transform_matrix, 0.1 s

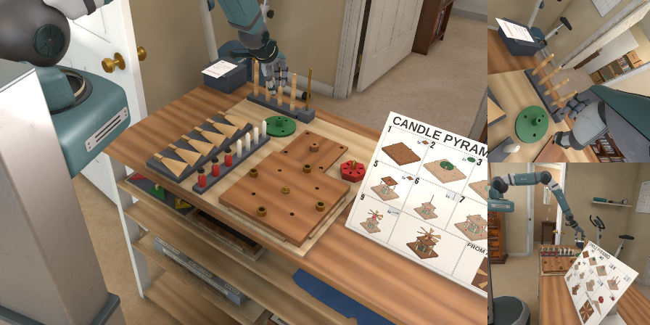R 701 -183 177, 1 -18 -98, 100 -6 2, 37, tips 15 21 124, 24 73 125, 6 73 125. Base. Camera -418 -545 843, 72 30 -63, 38 -92 -1
matrix: 0.067 0.998 0.011 0.701 0.982 -0.064 -0.176 -0.183 -0.175 0.022 -0.984 0.177; gripper: 0.037; thumb: 0.015 0.021 0.124; index: 0.024 0.073 0.125; middle: 0.006 0.073 0.125
base: 0.000 0.000 0.000

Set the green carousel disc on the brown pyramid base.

matrix: 0.067 0.998 0.012 0.701 0.982 -0.064 -0.176 -0.183 -0.175 0.024 -0.984 0.157; thumb: 0.015 0.021 0.125; index: 0.024 0.072 0.125; middle: 0.007 0.073 0.125
